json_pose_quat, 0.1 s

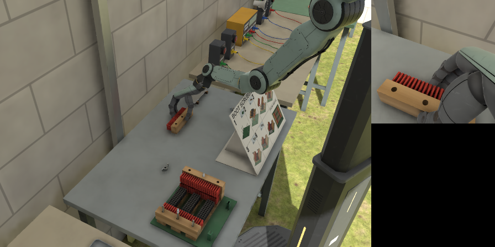R 641 154 860, -29 32 -90, 86 50 -11, 50, tips 21 23 148, 27 91 150, 5 91 149, -17 91 145. Base. Camera -507 935 1942, 63 -45 -63, -57 -82 1
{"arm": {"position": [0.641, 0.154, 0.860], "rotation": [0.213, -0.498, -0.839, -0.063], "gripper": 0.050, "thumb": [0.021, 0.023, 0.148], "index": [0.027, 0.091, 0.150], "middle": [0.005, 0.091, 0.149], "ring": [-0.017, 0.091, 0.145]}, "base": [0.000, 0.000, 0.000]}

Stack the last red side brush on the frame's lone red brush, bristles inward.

{"arm": {"position": [0.641, 0.156, 0.892], "rotation": [0.212, -0.501, -0.837, -0.064], "gripper": 0.035, "thumb": [0.023, 0.064, 0.135], "index": [0.027, 0.064, 0.143], "middle": [0.006, 0.077, 0.146], "ring": [-0.015, 0.085, 0.144]}}
